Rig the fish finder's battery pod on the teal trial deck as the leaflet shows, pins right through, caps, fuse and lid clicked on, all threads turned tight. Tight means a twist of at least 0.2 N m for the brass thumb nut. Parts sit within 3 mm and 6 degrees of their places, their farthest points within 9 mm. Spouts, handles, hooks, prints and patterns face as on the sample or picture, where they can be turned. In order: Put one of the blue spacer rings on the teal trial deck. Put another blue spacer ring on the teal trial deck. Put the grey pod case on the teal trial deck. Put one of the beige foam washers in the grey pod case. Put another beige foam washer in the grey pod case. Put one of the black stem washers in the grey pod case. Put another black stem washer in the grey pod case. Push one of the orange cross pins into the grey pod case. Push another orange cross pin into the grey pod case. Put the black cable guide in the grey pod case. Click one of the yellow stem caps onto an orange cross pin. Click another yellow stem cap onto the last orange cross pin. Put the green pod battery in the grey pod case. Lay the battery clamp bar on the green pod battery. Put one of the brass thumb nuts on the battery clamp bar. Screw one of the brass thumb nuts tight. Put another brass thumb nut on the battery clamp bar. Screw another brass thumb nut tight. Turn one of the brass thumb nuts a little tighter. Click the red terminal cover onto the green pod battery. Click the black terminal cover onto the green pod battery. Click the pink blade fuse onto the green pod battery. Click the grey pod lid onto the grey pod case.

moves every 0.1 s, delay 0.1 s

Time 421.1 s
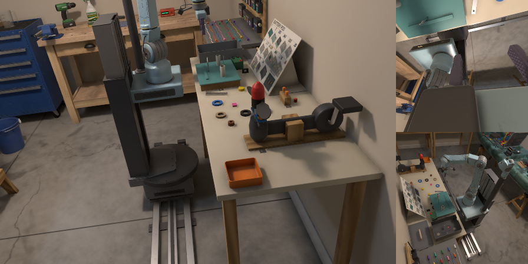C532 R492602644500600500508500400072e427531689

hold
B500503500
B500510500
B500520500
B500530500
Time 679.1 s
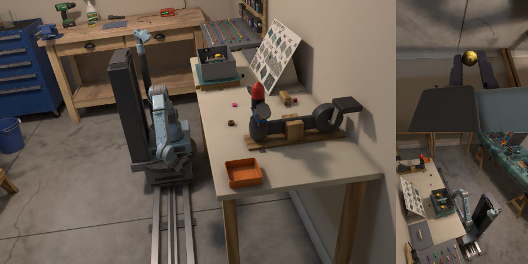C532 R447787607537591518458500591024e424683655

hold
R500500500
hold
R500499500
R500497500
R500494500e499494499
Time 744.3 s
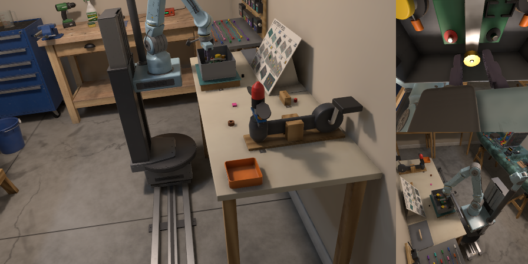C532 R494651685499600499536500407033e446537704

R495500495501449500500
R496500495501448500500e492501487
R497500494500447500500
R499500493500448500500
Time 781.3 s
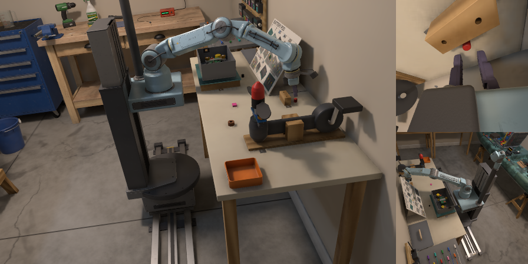C532 R592673586516599495526501597024e519601633

R500515500
R500508500
hold
R500500500
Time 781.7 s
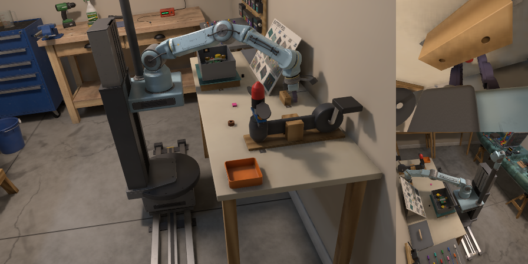C532 R592680586516599495526501597024e520604633

R500500500499500500475
hold
R500499500500500500500
R500500500
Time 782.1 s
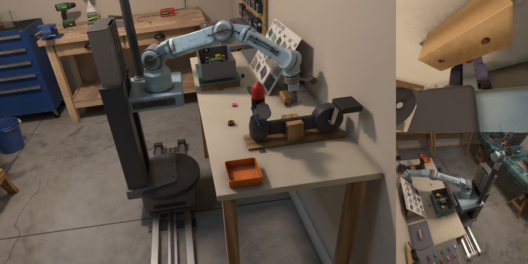C532 R592680586516599494526501597015e520604633

hold
hold
hold
hold
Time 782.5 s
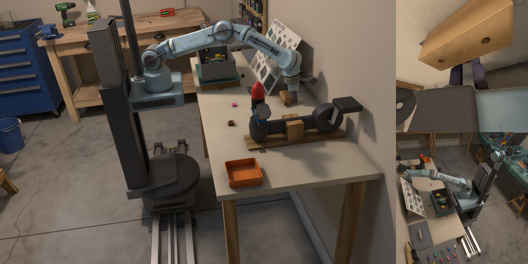C532 R592680586516599494526501597014e520604633

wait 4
R500500501
hold
hold
hold
R500490500
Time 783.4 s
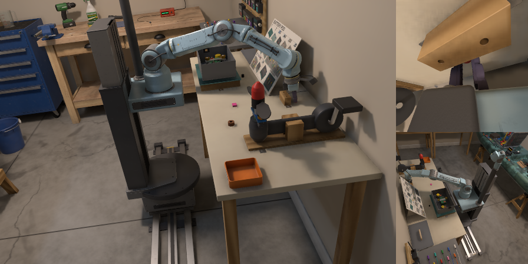C532 R592680586516599494526501597014e520604633

R498478500
R490466499e490471501
R479463498
R466466497
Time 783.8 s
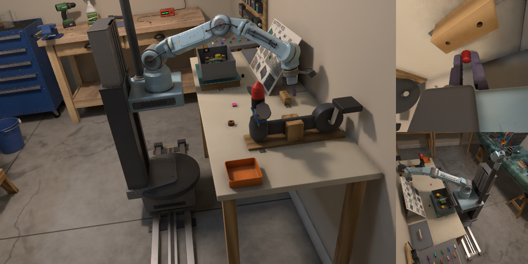C532 R589669586516598494526501597014e518597634

R457477496
R453486495
R454494495
R466502497
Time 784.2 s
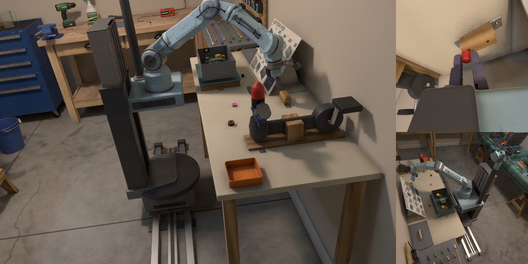C532 R571660584517598494526501597014e508577637

R479507498
R491507499
hold
hold
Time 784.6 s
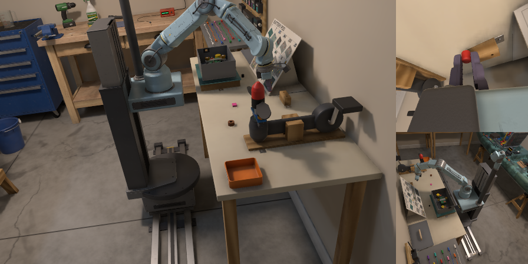C532 R562662583516599495526501597014e504571637

hold
B500501500
B500507500
B500517500
B500528500
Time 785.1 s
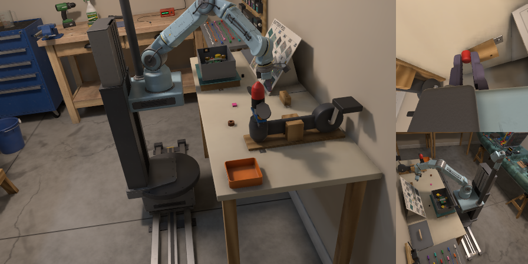C532 R562662585516599495526501597014e504571638

B500538500
B500547500
B499555500
B499560500
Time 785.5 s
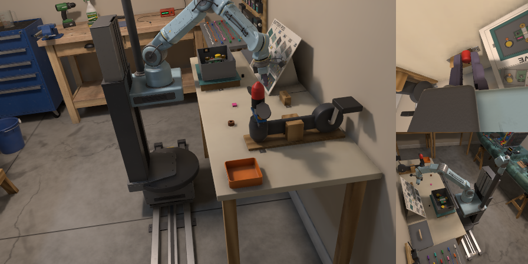C532 R561662603516599495526501597014e503571654

B500561500
B500562500
B499559501
B499556501
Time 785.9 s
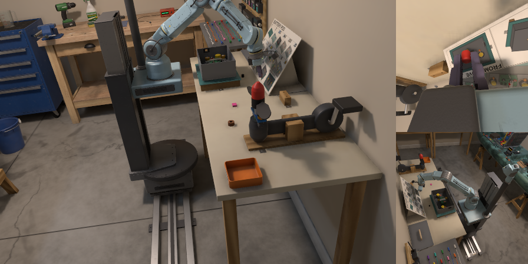C532 R558662631516599495526501597014e500571681

B500549500
B500541500
B500532500
B500520500
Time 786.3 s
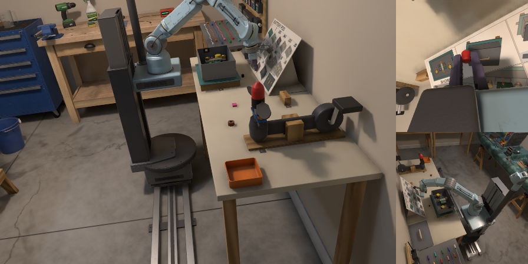C532 R557661652516599494526501597014e498571703

B500509500
hold
hold
hold
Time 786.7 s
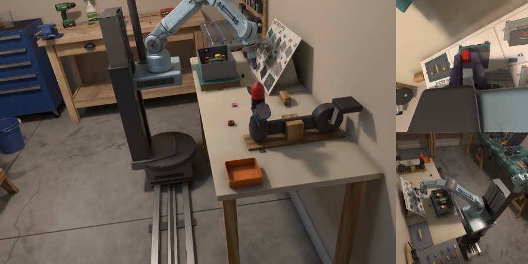C532 R556662655516599495526501597014e498571708

hold
R499491501500499500500
R497481502500497500500
R490473506500491500500
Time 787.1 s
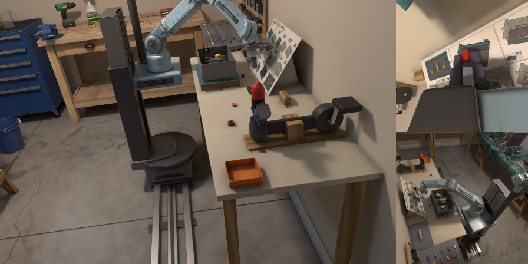C532 R556659655516599495525501597014e497570709

R482469511500484500500
R473469516500477500500
R467474521500473500500
R462480523501471501500
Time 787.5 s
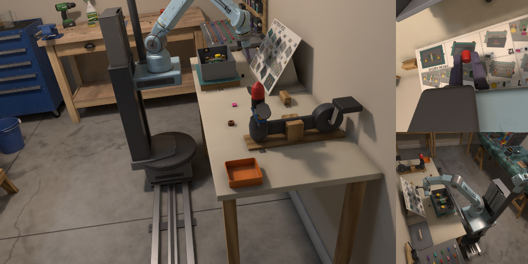C532 R547646661517598499497501600014e487559710

R459484525501470501500
R459488525500470501500
R458490526500470500500
R457492525500470500500
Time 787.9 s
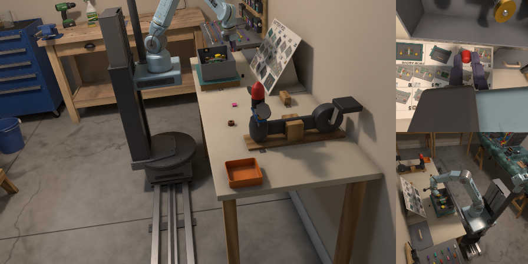C532 R530640672515599507454501589014e471546712

R457494525501470501500
R457500525501470501500
R459506524500472501500
R467515520500478501500
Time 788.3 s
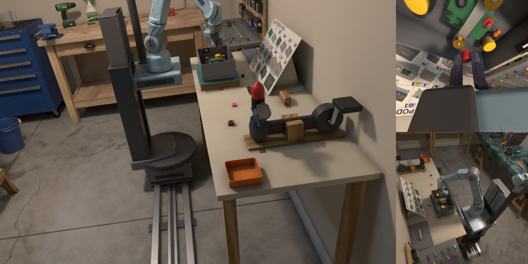C532 R511638684510599514419500559014e455539715

R478523514500486501500
R489523507500492500500
R495518502
R499510500
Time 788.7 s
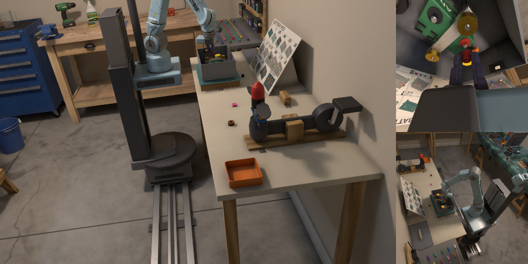C532 R503647689507599515409500542014e453538716

hold
R500500500
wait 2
R500500500
hold
R500500499
hold
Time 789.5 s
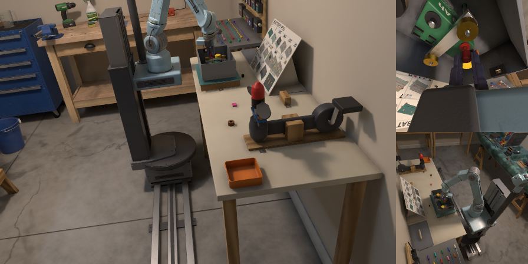C532 R503649689507599515410500543014e454538715

hold
hold
R501503500
R501505500501500500500
R501506500
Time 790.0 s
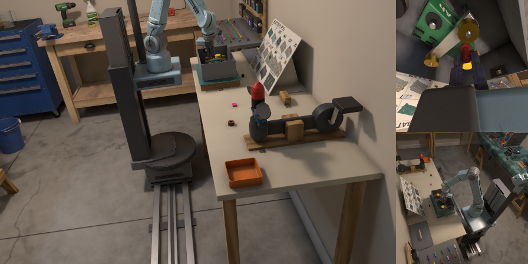C532 R503649689507599515410500543014e455538714

R500506500
hold
hold
hold
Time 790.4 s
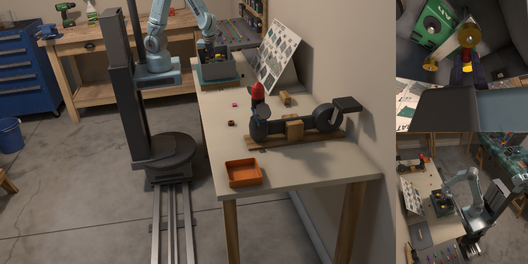C532 R503651689507598516410500543014e456539713

R500503500
R500507500
R500509500
R500511500
R500515500
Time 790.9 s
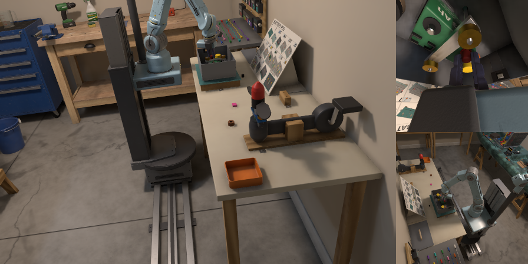C532 R503652689507598516410500543014e457539713

R500517499
hold
R500516500
R500514500
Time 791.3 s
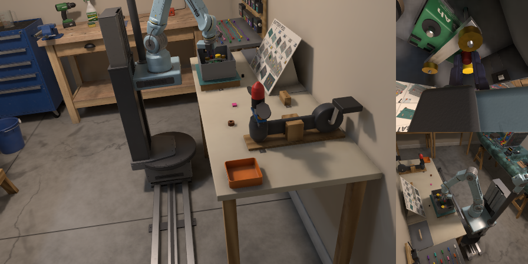C532 R503653689507598517410500543015e458540712

hold
R500512500
R500509500
R500505500
R500501500
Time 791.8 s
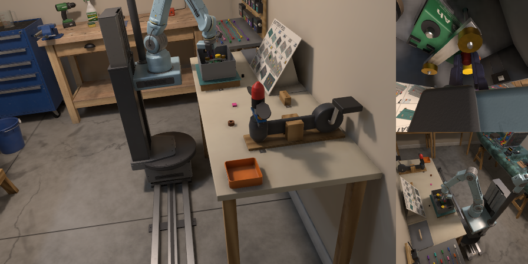C532 R503653689507598517410500543014e458540712

R500498500
hold
hold
R500498500500500500510
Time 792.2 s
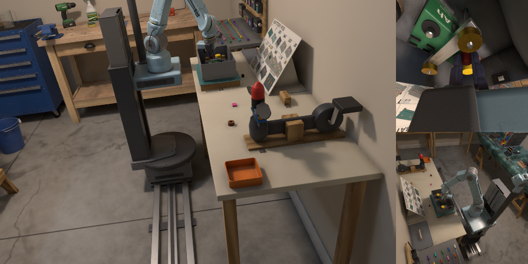C532 R503653689507598516410500543014e457540713

R500498500500500500508
R500499500
hold
hold
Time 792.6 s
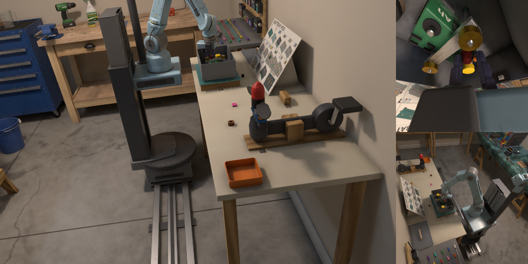C532 R503653689507598516410500543022e457540713

hold
R501500500
R501499499
R501491499
R501482499500501500500
R505473499499504501500
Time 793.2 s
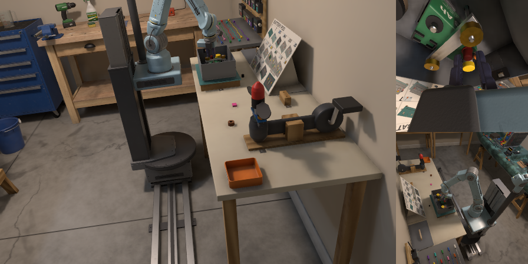C532 R503650688507598516410500543022e456539713

R511468496499509501503
R524472492498518502500
R535481488496525503500
R544492486496528503500e527510499
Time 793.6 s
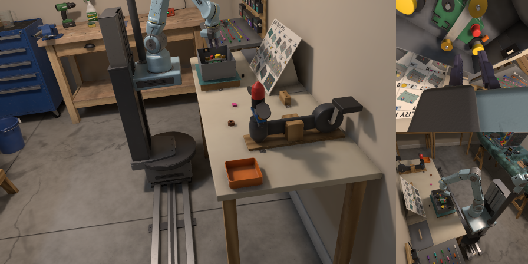C532 R511638686508599512420499560025e453537717

R546501486496530503500e535516497
R546508485497530504500
R545514486497530504500
R538524487498530504500
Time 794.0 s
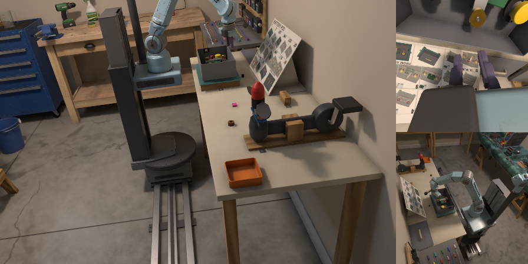C532 R531638679505600503454499589025e468544717

R530535490498528504500
R519544494499520503500
R509548497499512502500
R502547498500506501500
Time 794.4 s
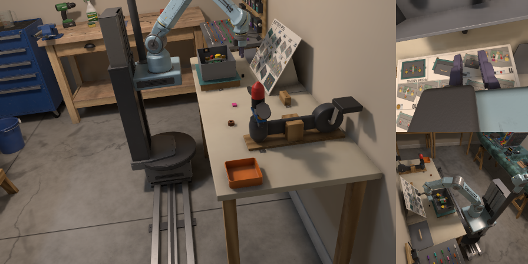C532 R542654675500600500489500599025e486557717

R500543500
R499532500
R500521500
R500510500
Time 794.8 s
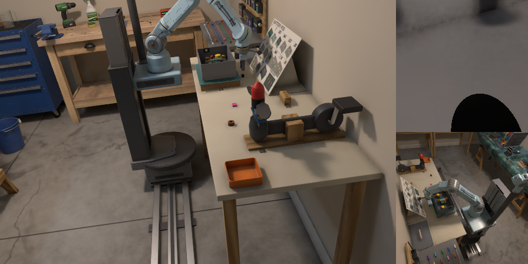C532 R542671675499600500492500600025e495566715

hold
hold
R499508500500500499500
R500516500
